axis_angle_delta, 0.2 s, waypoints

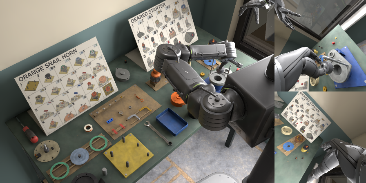R 534 -415 272, 0 0 -100, 97 26 0, 81, tips 13 -10 103, 18 89 104, 3 90 105, -11 90 102, -24 88 86. L 417 -171 152, 18 11 -98, -53 85 0, 7, tips 15 -26 104, 14 -53 105, 5 -38 53, -9 -36 47, -18 -35 42. Base. Camera -325 705 1164, 59 -32 -74, -49 -87 -1

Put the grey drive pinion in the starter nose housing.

right position: 0.0 0.0 0.0; thumb: 0.0 0.0 0.0
left position: -0.1 0.0 -4.4; rotation: -0.80 -0.51 -0.32 0.2; gripper: 0.0; thumb: 0.1 -1.7 -0.6; index: 0.2 1.7 -0.6; middle: 0.0 0.1 0.1; ring: 0.0 0.0 0.0; little: 0.0 0.0 0.0
base: 0.0 0.0 0.0
